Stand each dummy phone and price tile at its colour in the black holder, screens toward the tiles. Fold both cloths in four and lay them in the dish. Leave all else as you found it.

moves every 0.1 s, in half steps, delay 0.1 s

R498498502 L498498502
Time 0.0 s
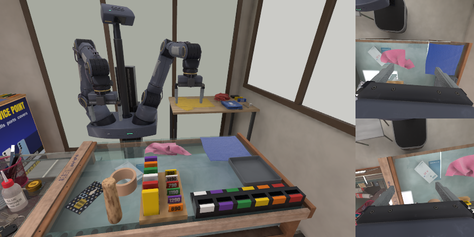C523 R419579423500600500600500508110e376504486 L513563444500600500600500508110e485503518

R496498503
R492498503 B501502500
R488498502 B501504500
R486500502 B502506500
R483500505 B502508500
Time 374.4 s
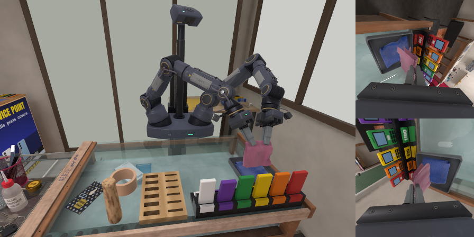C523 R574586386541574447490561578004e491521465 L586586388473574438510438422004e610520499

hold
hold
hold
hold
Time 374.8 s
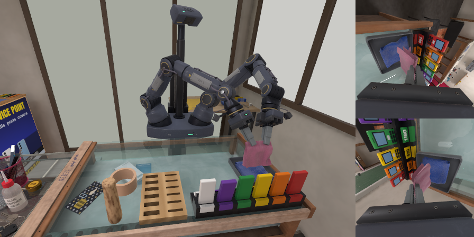C523 R574586386541574447490561579004e491521465 L586586388473574438510438422004e610520499

hold
hold
hold
hold
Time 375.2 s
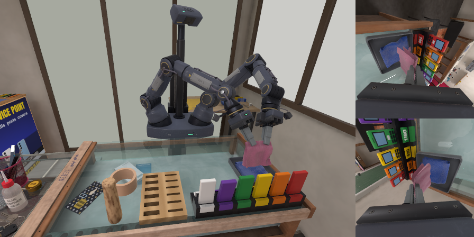C523 R574586386541574447490561579004e491521465 L586586388473574438510438422004e610520499

hold
hold
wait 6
R501500494 L501500494
R503502483 L503502483
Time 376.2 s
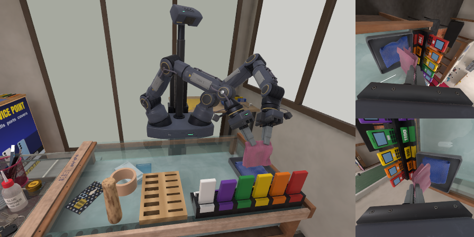C523 R574586386541574447490561578004e491521465 L586586388473574438510438422004e610520499

R503506473 L504506475
R503508469 L503508469
R502512467 L502510467500498500500
R503514469 L502512467
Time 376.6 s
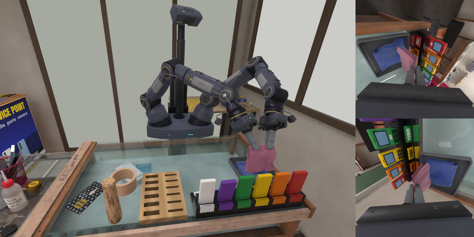C523 R575588380541574447490561579004e492525461 L587588382473574439510439422004e611523494

R501516471498498500500 L501514471
R500516476 L502516475
R499514484 L501516484
R500514490 L501514492
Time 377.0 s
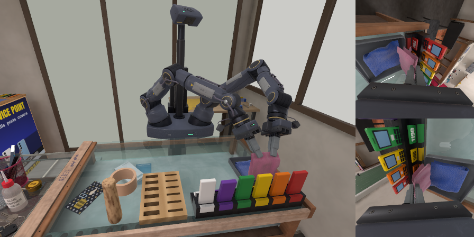C523 R576592374541574447489561578004e494531457 L588592376473574439510439422004e612527488

R498514500 L498514500
R497514507 L497514507
R497514515 L497516515
R496516521 L496516521
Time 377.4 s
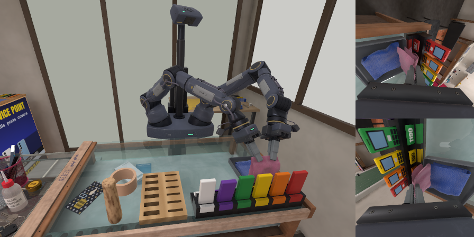C523 R576595374541574447490562578004e494533456 L588596376474574438510439422004e612529486

R493518528 L494518525
R493518530 L495518529
R493520530 L493520532
R493522532 L494520534
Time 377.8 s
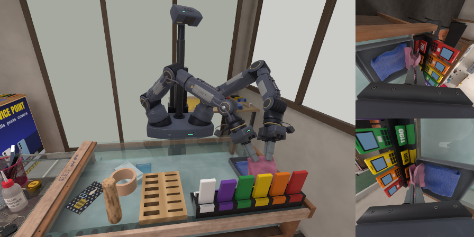C523 R575600379542574447490562578004e494530458 L588600381474574438510439422004e613528489

R491522532 L493520532
R493520532 L493522532
R494522534 L493522532
R494522534 L496522533
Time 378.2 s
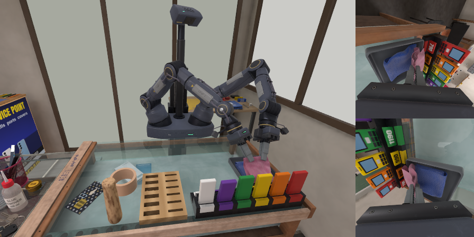C523 R574605385542574447490562578004e496527462 L586605387474574438510439422004e614527493

R493520532 L493520532
R493520530 L493520530
R493518530 L493518530
R493516528 L495516527
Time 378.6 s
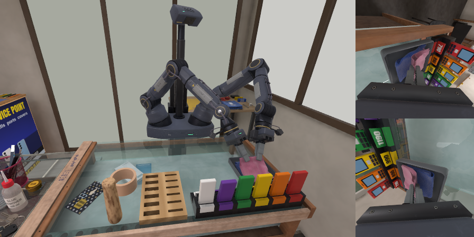C523 R573609392541574447490562578004e498525466 L586609393474574438510439422004e615526496

R494514525 L496514525
R495512519 L495512519
R497508515 L497506515
R495504509 L496504511
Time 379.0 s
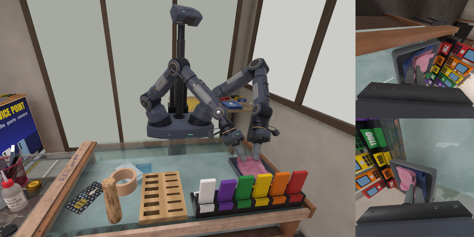C523 R573613396541574447489562578004e500524470 L585613398474574438510439422004e615526498

hold
hold
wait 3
R497496505
hold
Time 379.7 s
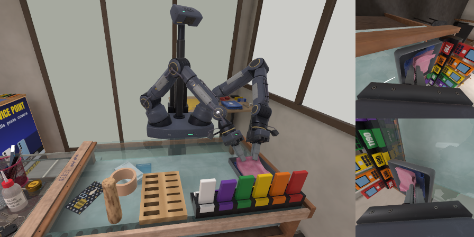C523 R573613397541574447490562578004e501524471 L585613399474574438510439422004e615526498

hold
R498498500
hold
R498498502500500500513 L498498502500500500513
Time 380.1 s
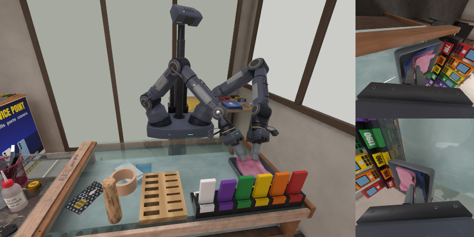C523 R573613397541574447490562578004e500524471 L585613399474574438510439422004e615526498

L498496502
R496496503
L498496502
L498494502
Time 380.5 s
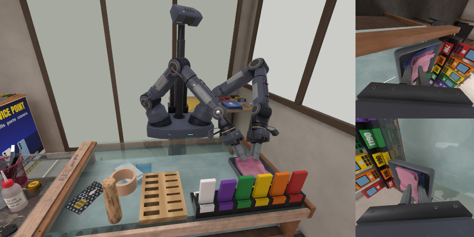C523 R573612397541574447490562578017e500523471 L585613399473574438510439422017e615526498

R495492505 L499490506
R492482512 L502484512
R487472519 L505474519
R481466522 L507466527
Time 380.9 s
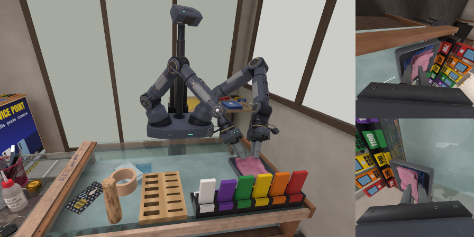C523 R572610398541574447489562578017e499522472 L586611400474574439510439422017e615525500

R476458527 L510458533
R475452531 L513454536
R474448535 L515448540
R470446536 L516444542
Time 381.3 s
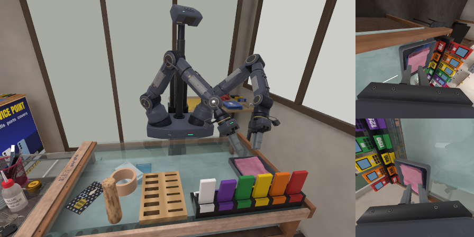C523 R567602404542574447490562578017e494515477 L589602407474574438510439422017e614521509

R471448534 L513448538
R476458527 L510458531
R487474517 L505474519
R495490507
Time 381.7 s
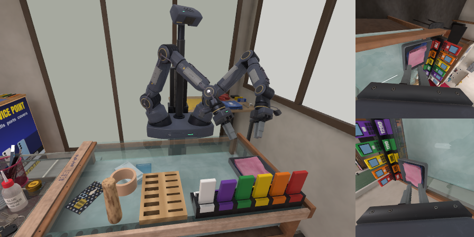C523 R562592410542574447490562578017e486508483 L592592414474574438510439422017e610516520

hold
hold
R486492511504500501540 L497490509504500499540
R473482521509502503540 L497482517508500499540
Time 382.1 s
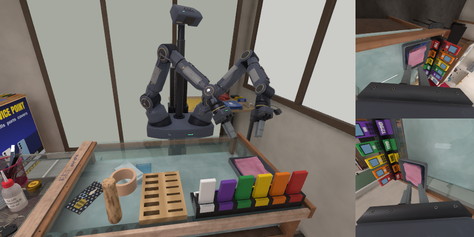C523 R562592410541574447489561578017e485508483 L592592414473574439510439421017e609516521

R457472532511502504540e455478510 L496472525512498498540
R448466540515502505540e446476514 L496466533516498497540
R443464545518502507540 L496462537518498497540
R443464543518502507540 L496464535520500498540
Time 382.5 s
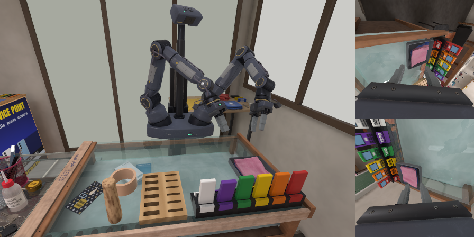C523 R554586417538580454489553584034e476504485 L592586420475580446510447416061e602510524

R443464543518500507540 L496464535520500498540e452474506
R443464543518500507540 L496464537518498499527
R441462545518502507540 L497462539518498497500
R443462545518502507500 L494464536518498497500
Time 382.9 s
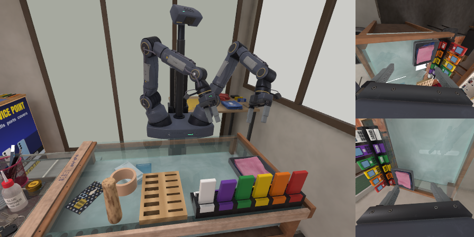C523 R542579426534587464487542590091e463500489 L591579427477587457511459410110e590504525

R451470535515502505500 L493468528516500497500
R468478526511500504500 L496476523510500500500
R485490517505500503500 L500488514506500501500
R493496507
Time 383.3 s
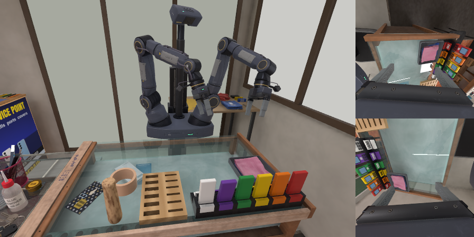C523 R533573433530591473486533594110e454499492 L591573432478591466511467406110e573498521

hold
hold
hold
hold
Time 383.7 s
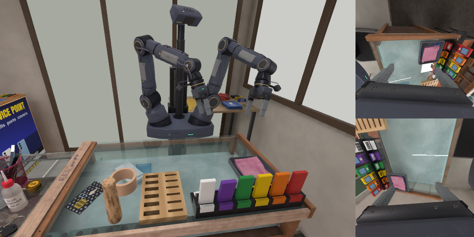C523 R533573433530591473486532594110e454498493 L591573432478592467510468406110e573498521

hold
hold
hold
hold
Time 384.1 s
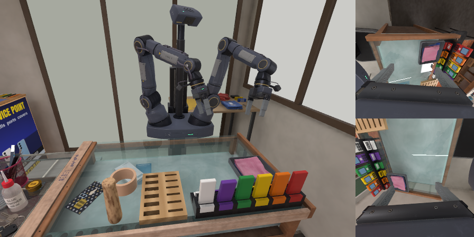C523 R533573433530591473486533594110e454498493 L591573432478592467510468406110e573498521

hold
hold
hold
hold
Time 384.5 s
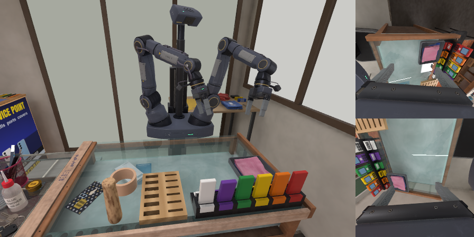C523 R533573433530591473486533594110e454498493 L591573432478592467510468406110e573498521

done
